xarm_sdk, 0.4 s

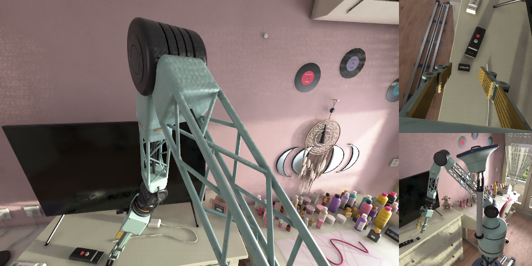R 494 585 297, -8 55 -83, 99 15 0, 74. Base. Camera 73 212 978, 94 2 -34, 2 -100 0
arm.set_servo_cartesian([494.0, 585.2, 296.9, 179.7, -34.0, 98.6])
arm.set_gripper_position(356)
base.move(0.0, 0.0, 0.0)

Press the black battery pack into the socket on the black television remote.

arm.set_servo_cartesian([489.8, 601.8, 283.7, 179.7, -35.0, 97.7])
base.move(-0.1, 0.0, 0.0)
